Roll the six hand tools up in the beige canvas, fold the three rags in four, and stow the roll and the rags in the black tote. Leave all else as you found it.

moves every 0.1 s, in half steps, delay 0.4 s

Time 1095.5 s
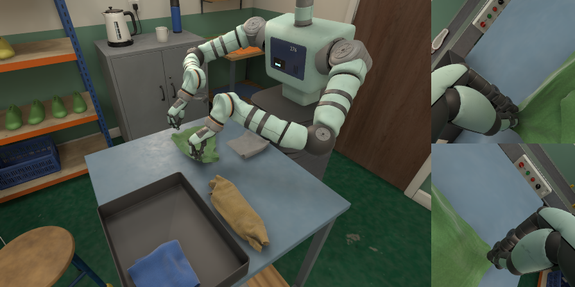C537 R457631452498600498419497441000t512540603i518538604m504538604e471590541 L480631407498600499588503547000t511468605i518458605m504459605e570600388

Rt501503498i500496498m499501500
Rt500499499i501497499m499502501
Ri501498500m499502501
hold
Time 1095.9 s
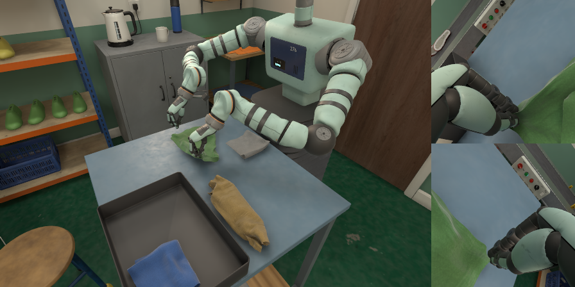C537 R457629452497600498419497441000t512539604i518542606m504539604e470588541 L481629407497600498588503547000t511468605i518458605m504459605e570600388

R503498499t500497500i500499500m499504501 L502498501
R503502499t499488501i500510502m498512502 L502500501
R503506499t499478501i502519502m499520502 L502502501
R506506499501500498500t500478501i500519501m500520501 L502504501
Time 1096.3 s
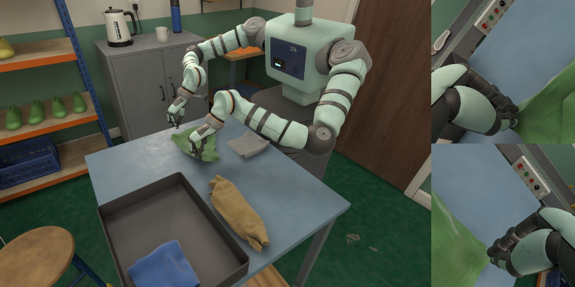C537 R457629452497600498419497441000t512539603i519542606m503540605e470588541 L481629407497600498588503547000t511468605i518458605m504459605e570600388

R506506499i500517499m501514499 L502504501
R506508499t501493500i498508498m501507499 L502504501
R506508499501500498500 L502504501
R504508500 L502504501
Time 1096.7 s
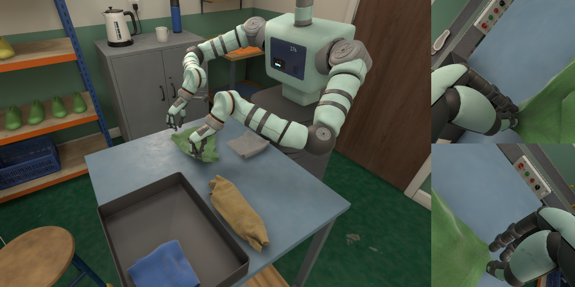C537 R457631451498600498419497441018t511524604i520554607m501555607e471588541 L481630407497600499588503547000t511468605i518458605m504459605e570600388

R506506499i499500500 L502502501
R506506499501500498500t501501501i499499500m501499500 L503502502
R504504500 L503502502
R503504499 L502500501
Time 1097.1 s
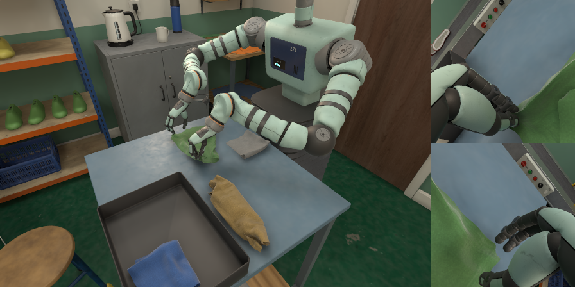C537 R458633451499600499419499441039t512514604i518565605m503565606e471590540 L481632407497600498588503547000t511468605i518458605m504459605e570601388

hold
L503498499
hold
hold
